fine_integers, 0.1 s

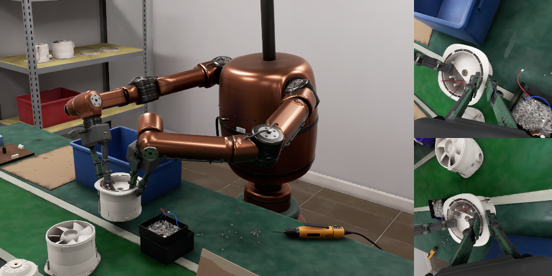R 769 22 155, 1 44 -90, 41 -82 -40, 17. L 708 141 154, -1 -42 -91, -43 82 -38, 17. Camera 1335 1463 857, -53 -78 -34, -83 56 3
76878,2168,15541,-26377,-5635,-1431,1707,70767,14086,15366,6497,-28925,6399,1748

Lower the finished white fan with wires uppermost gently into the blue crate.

77039,2328,18381,-26384,-5674,-1451,0,71028,14244,18307,6475,-28951,6567,121
